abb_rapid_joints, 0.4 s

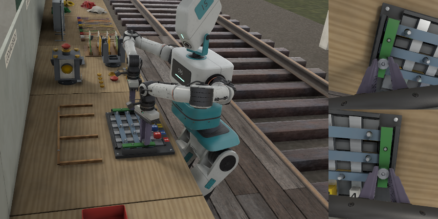R joints 104 55 -101 135 -85 85 -89, 320 -196 63, 0 0 -100, -23 -97 0, 25. L joints 114 41 -114 121 102 -75 87, 378 157 65, 0 0 -100, 23 -97 0, 25. Torso joints 282. Base. Camera 935 1510 953, -38 -81 -44, -92 40 7
T_ROB_R: MoveAbsJ [103.6,55.2,-101.3,134.6,-84.8,84.6,-88.5], vmax, fine, tool0;
T_ROB_R: g_MoveTo 25.1;
T_ROB_L: MoveAbsJ [113.8,41.2,-113.7,120.5,101.7,-74.6,87.4], vmax, fine, tool0;
T_ROB_L: g_MoveTo 25.0;
Set_torso [282.0];
Set_base [0.0,0.0,0.0];

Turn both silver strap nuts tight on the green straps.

T_ROB_R: MoveAbsJ [104.3,55.6,-102.0,134.8,-84.7,84.1,-35.8], vmax, fine, tool0;
T_ROB_R: g_MoveTo 0.0;
T_ROB_L: MoveAbsJ [111.4,41.7,-110.9,120.3,100.6,-76.6,35.3], vmax, fine, tool0;
T_ROB_L: g_MoveTo 0.0;
